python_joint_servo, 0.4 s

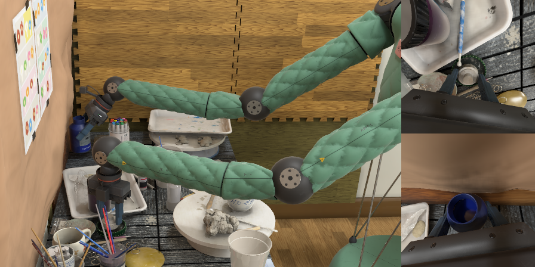R joints 48 8 16 47 17 -59 144, 1113 -442 541, 65 15 -75, 23 -97 0, 72. L joints 52 4 -40 49 32 -92 86, 980 49 491, 0 1 -100, -86 50 0, 46. Torso joints 485. Camera 899 1420 1365, -11 -91 -41, -99 10 4
right.servo_j([0.836, 0.140, 0.279, 0.822, 0.293, -1.030, 2.509])
right.gripper.move(0.072)
left.servo_j([0.909, 0.067, -0.702, 0.864, 0.560, -1.600, 1.507])
left.gripper.move(0.046)
torso.move(0.485)

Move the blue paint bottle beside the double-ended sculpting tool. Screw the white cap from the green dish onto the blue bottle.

right.servo_j([0.789, 0.134, 0.258, 1.097, 0.298, -1.251, 2.565])
right.gripper.move(0.062)
left.servo_j([0.900, 0.100, -0.703, 0.970, 0.579, -1.624, 1.541])
left.gripper.move(0.037)
